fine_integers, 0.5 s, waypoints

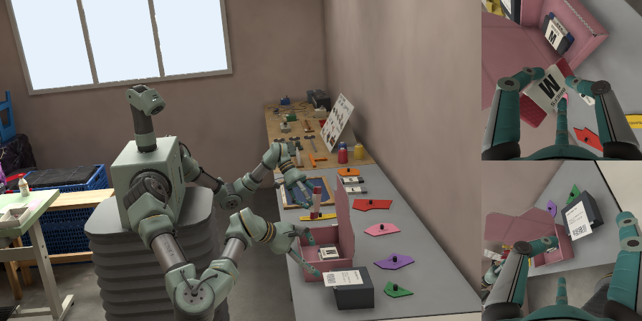R 493 -201 211, 74 35 -57, -52 -25 -82, 117, tips 0 -15 146, 80 46 142, -80 47 142. L 551 219 159, 40 -55 -73, -78 22 -59, 47, tips 0 15 146, 35 -19 149, -35 -19 148. Base. Camera 362 -1460 934, -3 95 -32, 99 -1 -11
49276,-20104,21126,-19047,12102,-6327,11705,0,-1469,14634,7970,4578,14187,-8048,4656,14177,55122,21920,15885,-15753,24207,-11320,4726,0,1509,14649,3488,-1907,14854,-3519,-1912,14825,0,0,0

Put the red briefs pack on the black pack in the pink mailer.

49321,-20144,21114,-19069,12136,-6279,11635,0,-1398,14618,7960,4582,14193,-7991,4576,14153,55097,17284,17229,-4052,24784,-7460,3244,0,1505,14619,2967,-1777,14784,-2945,-1826,14738,-64,-54,8
